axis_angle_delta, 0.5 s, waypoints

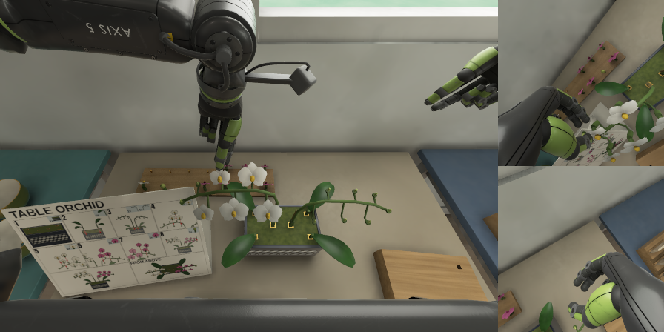R 431 -367 435, -2 55 -83, 44 -74 -50, 25, tips 15 27 124, 23 67 125, 6 67 125, -10 40 66, -21 39 60. L 332 52 371, -49 23 -84, -86 2 50, 16, tips 15 -31 124, 23 -62 126, 6 -62 125, -10 -41 64, -22 -40 57. Base. Head 0 54. Camera 95 -2 682, 58 0 -81, 0 -100 0

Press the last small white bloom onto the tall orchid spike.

right position: 0.0 0.1 0.0; gripper: 2.5; thumb: 0.0 0.0 -0.1; index: 0.0 0.0 0.0; middle: 0.0 -0.1 0.0; ring: 0.0 0.0 0.0; little: 0.0 0.0 -0.1
left position: 3.2 7.4 -0.6; rotation: 0.01 0.01 1.00 23.3; thumb: 0.0 0.0 0.0; index: 0.0 0.0 0.0; middle: 0.0 0.0 0.0; ring: 0.0 0.1 0.2; little: 0.1 0.0 0.2
base: 0.0 0.0 0.0
